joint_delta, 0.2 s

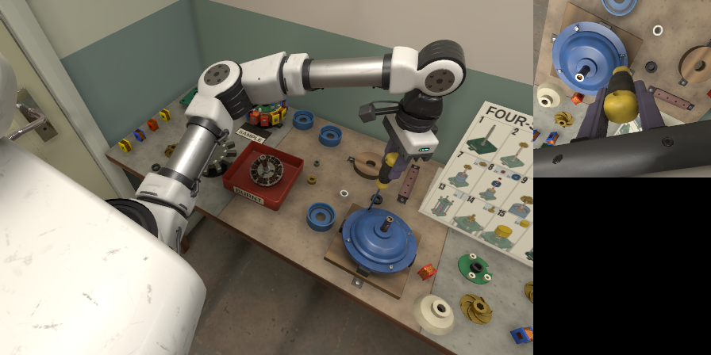R joints -16 104 76 90 75 104 154, 688 -267 1026, -1 1 -100, 79 62 0, 30. Torso joints 575. Base. Camera 199 -266 1499, 54 34 -77, 53 -85 -1

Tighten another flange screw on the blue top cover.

R497517509496483490385490 B500500500
